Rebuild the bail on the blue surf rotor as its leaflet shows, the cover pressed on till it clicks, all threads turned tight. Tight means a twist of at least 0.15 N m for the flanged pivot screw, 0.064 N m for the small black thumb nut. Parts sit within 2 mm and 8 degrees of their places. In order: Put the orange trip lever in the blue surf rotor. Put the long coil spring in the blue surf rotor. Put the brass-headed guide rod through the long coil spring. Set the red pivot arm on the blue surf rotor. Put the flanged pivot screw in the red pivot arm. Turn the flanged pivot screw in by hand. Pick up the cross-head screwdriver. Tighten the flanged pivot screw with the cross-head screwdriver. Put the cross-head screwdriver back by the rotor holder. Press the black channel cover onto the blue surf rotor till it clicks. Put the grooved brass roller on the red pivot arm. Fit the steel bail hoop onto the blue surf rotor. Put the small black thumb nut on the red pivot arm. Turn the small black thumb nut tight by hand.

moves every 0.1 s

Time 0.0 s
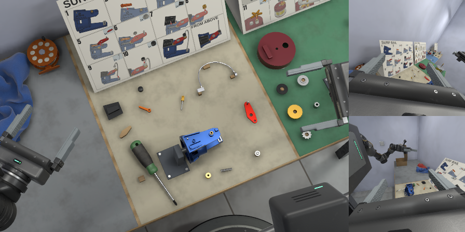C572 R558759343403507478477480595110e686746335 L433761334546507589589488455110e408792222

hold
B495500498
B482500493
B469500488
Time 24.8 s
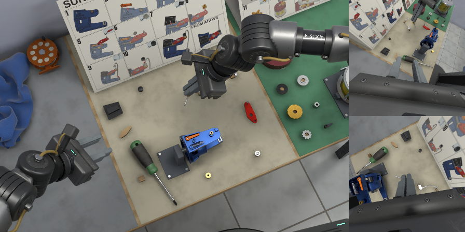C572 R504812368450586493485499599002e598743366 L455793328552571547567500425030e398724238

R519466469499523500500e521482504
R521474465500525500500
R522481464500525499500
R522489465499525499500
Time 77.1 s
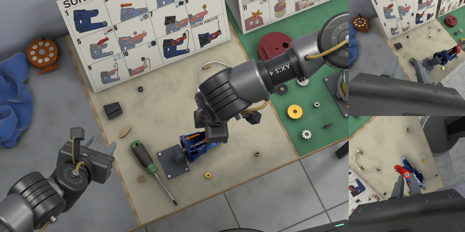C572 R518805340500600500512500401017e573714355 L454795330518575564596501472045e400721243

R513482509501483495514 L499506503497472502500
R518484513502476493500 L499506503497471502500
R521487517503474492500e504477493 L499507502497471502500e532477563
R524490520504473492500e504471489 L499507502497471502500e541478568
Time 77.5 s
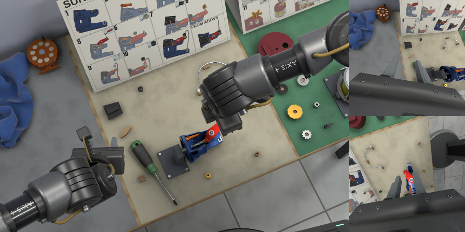C572 R525799346509599505543501410031e574706353 L453798331491577563599503510045e408713263

R526491521504472493500e505471489 L500508502497472501500
R527492522505472493500e509477492 L500507502497471501500
R528493523505472493500e513483497 L500507501497471501500
R528494525506473494500e515486499 L500507500496471501500
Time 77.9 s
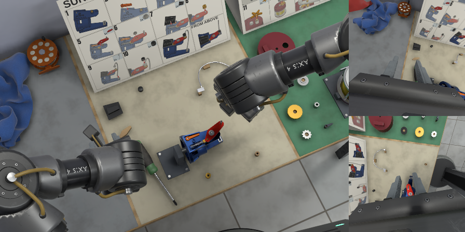C572 R536796355514598516574500432031e578697350 L453801332469579553589504546045e428704287

R528494526506472495500e520491503 L500508500496470500500e558487540
R528495525507472495500e524494505 L500509499496470500500
R528496525508472496500 L501508498497471500500
R528496525508473497500 L502508498497471499500
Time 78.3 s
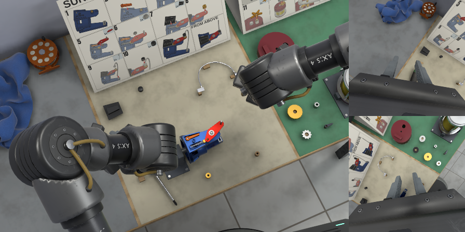C572 R547795365511595530594501465031e587694352 L454804332452581533564507576045e448701300

R526496525508473497500 L503508498497472498500
R526496525509472498500 L503509499497471498500e522506514
R526497525509472499500 L503509499498472498500e521506512
R526497525508473500500e555508510 L504509499498472498500e517509511
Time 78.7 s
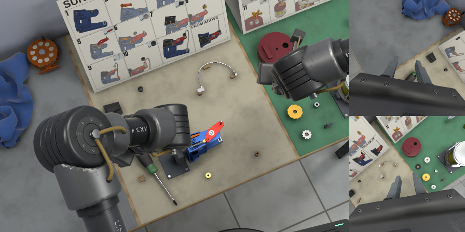C572 R557793375499590543600500502031e602692354 L455808331446584510530508595045e457704306

R526498524508473501500e565520512 L505508498498472498500e515508509
R524498524508472502500e575529510 L505508499498471497500e516506509
R524499523508472502500e581533503 L506509499499471497500e512509508
R523499522508472503500e582533494 L507509499499472497500e505514507
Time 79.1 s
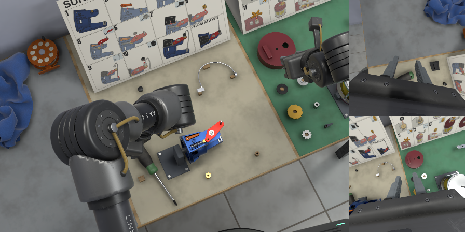C572 R567793384480585548592500539031e630702358 L457811331450585487492510599045e462707309

R522500520508472504500 L506509499500472497500e501517506
R520499519508472505500 L505509500500473497500
R520499518507472505500 L506509500500472497500
R518499517506472506500 L507509500500472497500e498515504
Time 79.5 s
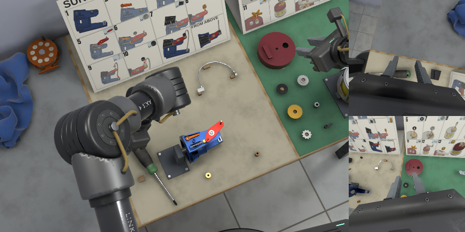C572 R575792392457579544571500570031e660716351 L460814331462587470456511589045e462714311

R516501514506472507500 L507509500501472497500e500510503
R512502511505472508500 L507509500501472497500e497510502
R509502507505474507500 L507509501501472497500
R505501504503482505500 L506509502501472497500
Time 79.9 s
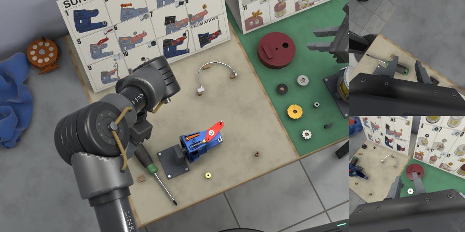C572 R580793396437571530542500591031e674726343 L463818331479589459425512565045e460719312

L506510502502472497500
L507509502502472497500
R499499499 L507509502502471498500
L507508502503472498500
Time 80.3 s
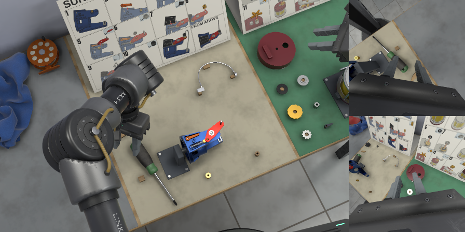C572 R580793396435571528539500592031e675727342 L465822332498590457406514533045e454725311

L507508503503472498500
L507508504503472498500
L506509504503472499500
L506508504503472499500e472512485
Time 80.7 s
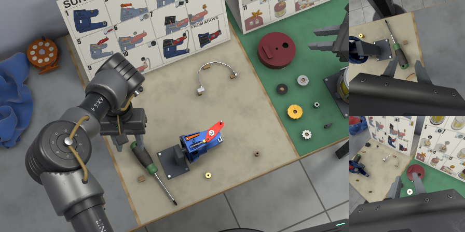C572 R580793396435571528539500592031e675727342 L468825334515592463401515496045e444731307

L506508503503472499500e471513483
L505507504503472499500e473513482
L505506504503472499500e472514481
L504507504503473500500e475514481
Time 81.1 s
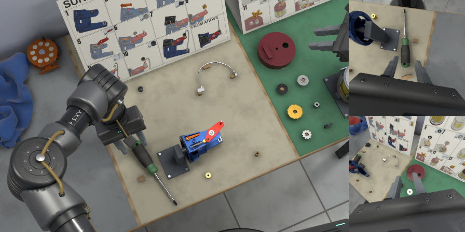C572 R580793396435571528539500592031e675727342 L470828335528593475410516459045e433736300

Re500499500 L503507503503476500500e477517481
L502504502502484500500e485512487
Le493506493
hold
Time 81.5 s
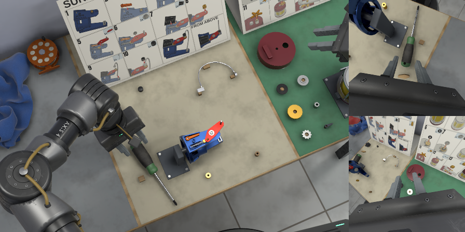C572 R580793396435571528539500592031e675727342 L471829336532593483419517444045e427741295

hold
hold
hold
hold
hold
